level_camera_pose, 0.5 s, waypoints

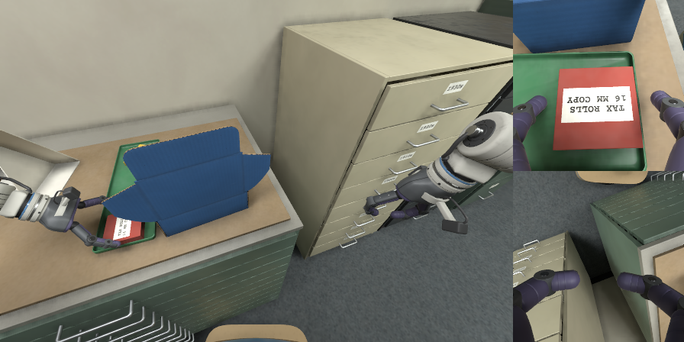R 283 399 247, -21 97 12, -98 -21 0, 34, tips 0 -26 130, 0 25 131. L -374 491 281, 64 74 20, 30 0 -95, 109, tips 0 63 146, 0 -62 146. Base. Head 0 46. Camera 552, 0 72 69, 100 0 0
R571600312479597512402479500034t500500500i500500500 L407623320564574520530500405109t500500500i500500500 B500500500 E500500

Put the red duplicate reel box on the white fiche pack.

R571600312479597512402479500035 L407628321564574521531500405109 E499500
